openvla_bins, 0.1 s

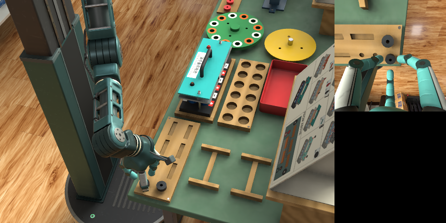R -68 188 1273, 8 67 74, -76 52 -39, 38, tips 0 -28 152, 24 14 152, -24 14 152. Base. Camera 1114, -8 -67 -74

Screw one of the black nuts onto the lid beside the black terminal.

129 131 132 128 128 128 67 128 128 128 128 128 128 128 128 128 128 128 128
